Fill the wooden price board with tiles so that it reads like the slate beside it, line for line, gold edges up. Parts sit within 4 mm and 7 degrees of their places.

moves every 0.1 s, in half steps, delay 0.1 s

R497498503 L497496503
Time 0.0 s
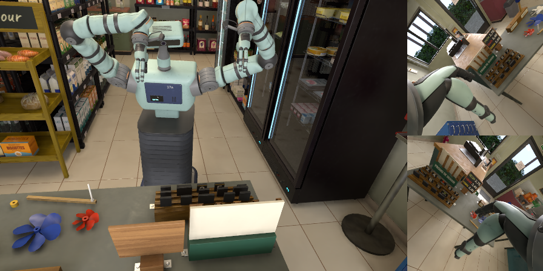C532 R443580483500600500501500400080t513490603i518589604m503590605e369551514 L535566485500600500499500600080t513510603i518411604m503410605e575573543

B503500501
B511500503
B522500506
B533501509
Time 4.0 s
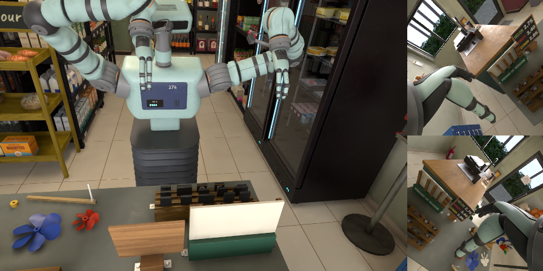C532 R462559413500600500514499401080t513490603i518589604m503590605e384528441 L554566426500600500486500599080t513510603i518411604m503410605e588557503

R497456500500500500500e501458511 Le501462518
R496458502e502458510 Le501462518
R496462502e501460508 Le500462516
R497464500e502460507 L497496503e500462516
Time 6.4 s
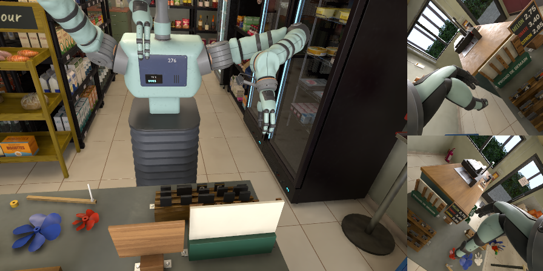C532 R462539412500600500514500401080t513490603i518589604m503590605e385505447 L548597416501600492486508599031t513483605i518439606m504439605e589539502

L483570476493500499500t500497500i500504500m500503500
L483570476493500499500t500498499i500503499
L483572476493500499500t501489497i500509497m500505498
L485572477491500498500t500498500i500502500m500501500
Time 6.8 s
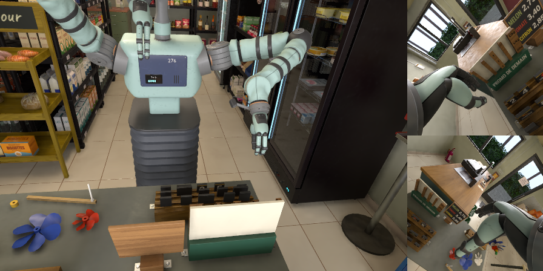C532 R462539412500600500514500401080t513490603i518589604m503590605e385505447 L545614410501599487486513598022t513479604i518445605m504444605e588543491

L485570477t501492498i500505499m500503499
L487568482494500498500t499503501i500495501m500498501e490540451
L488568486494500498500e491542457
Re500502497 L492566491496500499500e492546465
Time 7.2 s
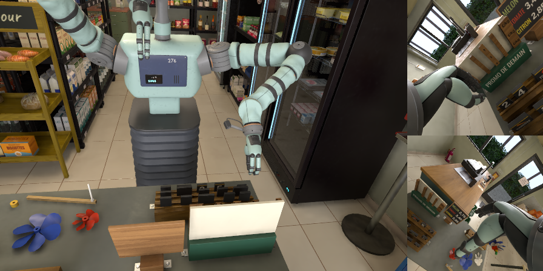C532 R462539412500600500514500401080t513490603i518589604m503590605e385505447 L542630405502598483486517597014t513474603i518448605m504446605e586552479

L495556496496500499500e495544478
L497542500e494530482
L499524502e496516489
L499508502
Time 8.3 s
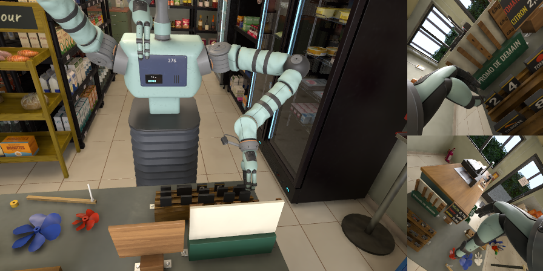C532 R462539412500600500514500401080t513490603i518589604m503590605e385505447 L542643403503598481486520597020t513477604i518444605m504444605e584561473

hold
L496496502
hold
hold
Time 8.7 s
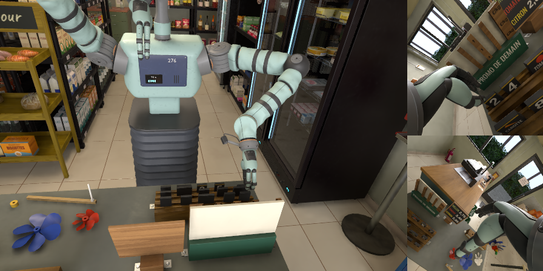C532 R462539412500600500514500401080t513490603i518589604m503590605e385505447 L541642404503598481486520597020t513477604i518444605m504444605e584561473

L499504502
L499514502
L499524502
L497532500500498500500t500499500m500502500
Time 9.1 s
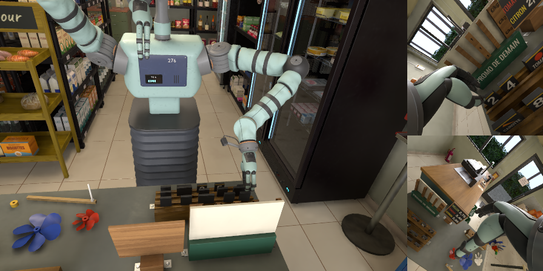C532 R462539412500600500514500401080t513490603i518589604m503590605e385505447 L541645404503598481486520597020t513477604i518444605m504444605e584562473

L497530500t500496500i500504500m500505500
L497520500m500505500
L497510500t500496500m500505500
Lt500497500i500504500m500505500
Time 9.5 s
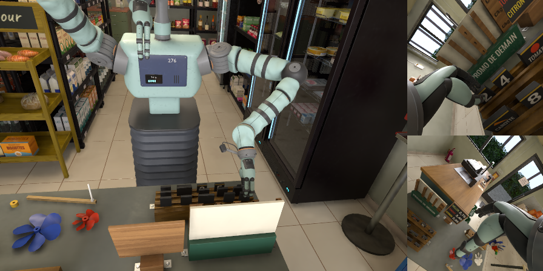C532 R462539412500600500514500401080t513490603i518589604m503590605e385505447 L541651403503598481485519597013t513474604i518447605m504449605e583567471

Lt500497500i500504500m500504500
L499494502t500497500
L499482502t500498500i500504500
L499466502t500497499i500501500m500502499
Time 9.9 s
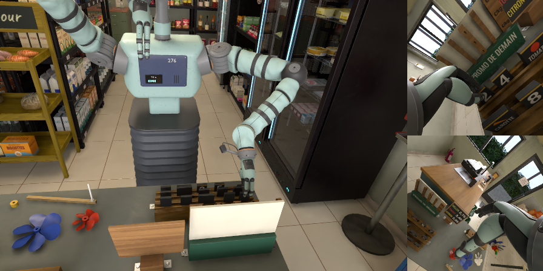C532 R462539412500600500514500401080t513490603i518589604m503590605e385505447 L541651403503598481485519597008t513472604i518451605m504452606e583568471

L496442499t501493497i500503498m500503498e504462508
L493416492t501490497i500505498m500504498e502446510
L488410473e494444498
L482416452504500501500e482450478
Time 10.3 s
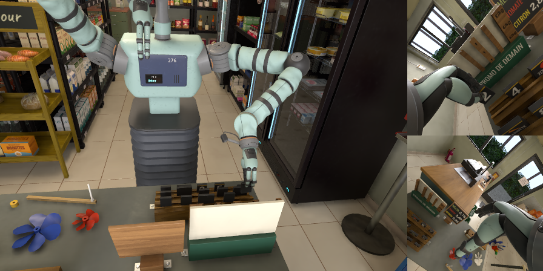C532 R462539412500600500514500401080t513490603i518589604m503590605e385505447 L541637401503598481485520597005t513470604i518452605m503453605e584559473

Re500500497 L476420437t500491497i499505498m500504498e472452467
L477422430504500501500i499506498
L477424430506500499500
L475424432506500499500
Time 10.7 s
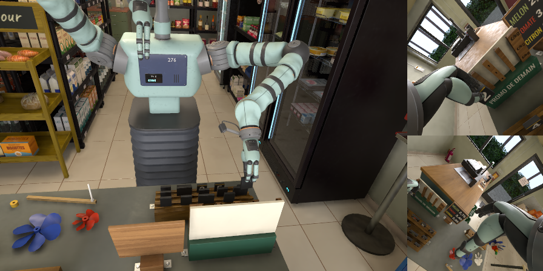C532 R462539412500600500514500401080t513490603i518589604m503590605e385505447 L536620387502599484485516598005t513470604i517452605m503453605e578549467

L481444431
L490468433502500501500
L498488445
L503504461
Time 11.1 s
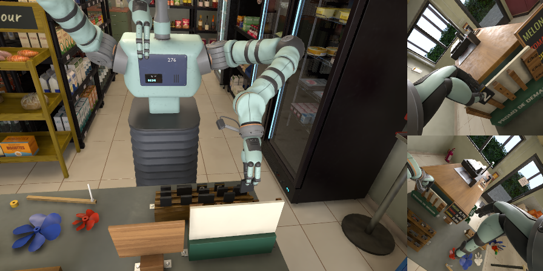C532 R462539412500600500514500401080t513490603i518589604m503590605e385505447 L533611372502599488485512598005t513470604i517452605m503453605e570544459

L503506480
hold
L500498503
hold
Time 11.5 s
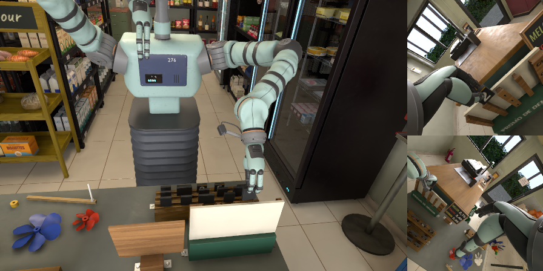C532 R462539412500600500514500401080t513490603i518589604m503590605e385505447 L534612367502599487485513598005t513470604i517452605m503453605e567546456

hold
hold
hold
R499498502
L498498499502504501500
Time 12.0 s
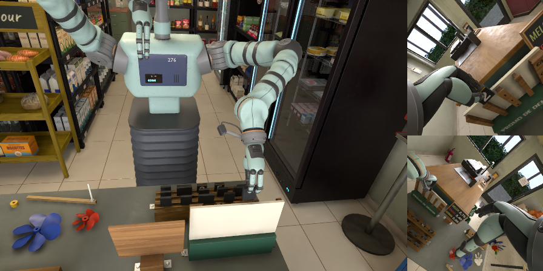C532 R462539412500600500514500401080t513490603i518589604m503590605e385505447 L534612367502599487485513598005t513470604i517452605m503453605e567546456

L499500494499514507500
L499504492497518510500
L500512497498512506500
L499518502t500494499i500503499m500502500e497508497
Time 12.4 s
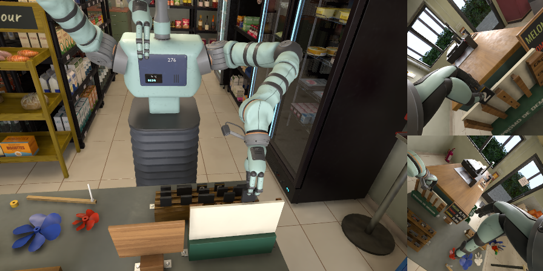C532 R462539412500600500514500401080t513490603i518589604m503590605e385505447 L534613366496599487493513599005t513470604i517452605m503453605e569548456

L497520503t500499500i500501500m500501500
L498518499t500501500i500499500m500499500
L499508492t500501500i500498500m500498500
L500498487t500502500i500498500m500497500
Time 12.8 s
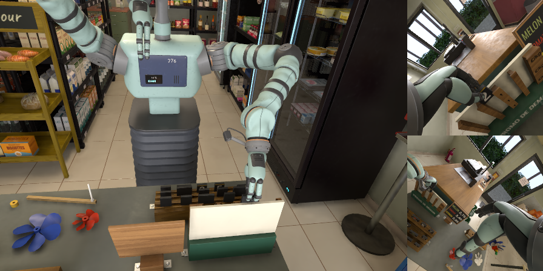C532 R462539412500600500514500401080t513490603i518589604m503590605e385505447 L534618365495599487495513599007t513472605i518451605m503453605e568550455

Lt500501499i500497500m500497500
L500498497t500501499i500495500m500494500
Lt500501499
L500502500i500496500
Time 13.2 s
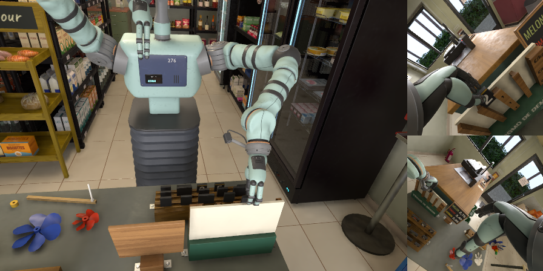C532 R462539413500600500514500401080t513490603i518589604m503590605e385505447 L534618364495599487494513599016t513477605i518448605m503449605e567551454

L499510502t500500499m500498500
L499522502
L499536502
L499544502t500498500
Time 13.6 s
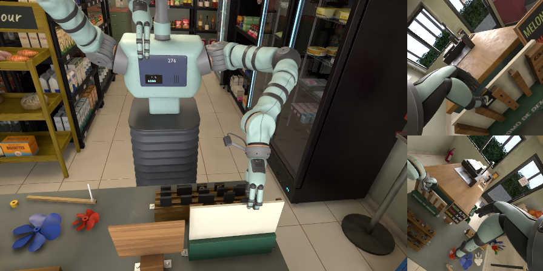C532 R462539412500600500514500401080t513490603i518589604m503590605e385505447 L534621363495599487494513599022t513480604i518445605m503445605e567552453

L499548502t500497500
L499544502t500503500i500494500m500494500
L499532502t500504500
L499520502t500505500
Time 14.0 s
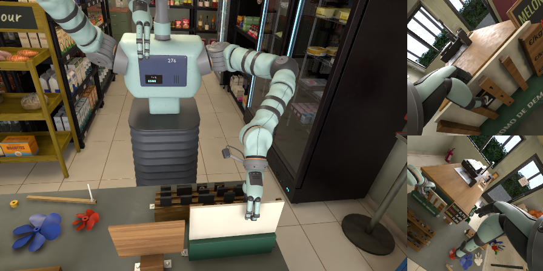C532 R462539412500600500514500401080t513490603i518589604m503590605e385505447 L534632363495599487494513599024t513480604i518444605m503444605e566559452

L497508503t500503500
Lt500500501
Lt500499500
hold
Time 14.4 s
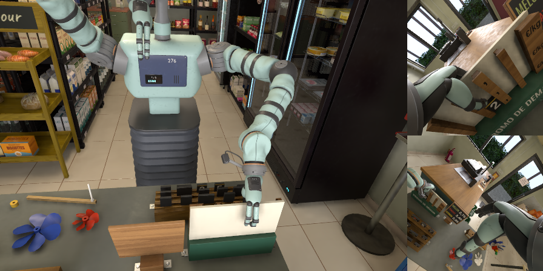C532 R462539412500600500514500401080t513490603i518589604m503590605e385505447 L534635363495599487494513599033t513484604i518439605m503439605e566562451

L497490503
L497478507e500482503
L497458510e502470504
L498430509e506454512
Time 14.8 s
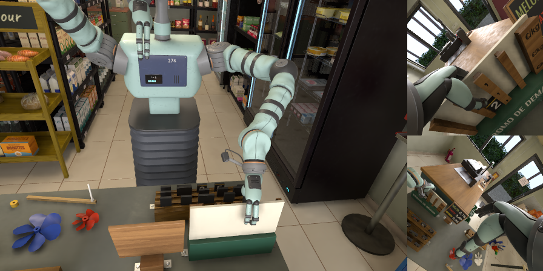C532 R462539412500600500514500401080t513490603i518589604m503590605e385505447 L534633364495599487494513599032t513483604i518439605m503439605e567560452

L497412510t500496500i500504500m501503500
L492416527t500497500i500501500m501501500
L487440548500498497500t500499500
L484484572498496496500t500496500i500504500m500505500
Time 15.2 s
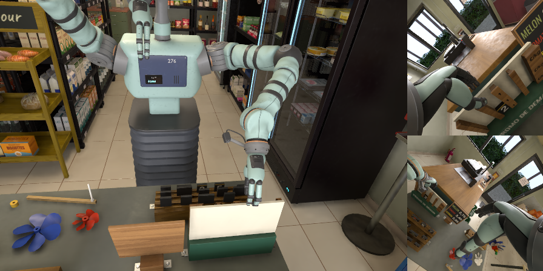C532 R462539412500600500514500401080t513490603i518589604m503590605e385505447 L533617367495599486494513599028t513481604i518441605m504440605e569549456

L480524586497496497500i500504500
L478548588498496499500
L478558585498496499500t500496500i500504500m500503500
L479562583497494497500i500502500e512532507
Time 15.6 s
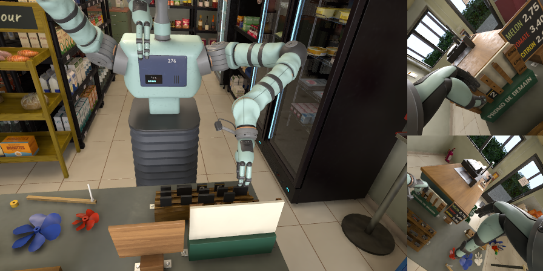C532 R462539413500600500514500401080t513490603i518589604m503590605e385505447 L530620384498599484492516598021t513478604i518444605m504445605e576549463

L481560582497494497500t500501500i500500501e509536505
L478558582498496496500t499500500i500501500e512542504
L479560578498496496500t500495499i500504499m500502499e503552497
L483566566498496499500t499500500i500502500m500501500e499556494
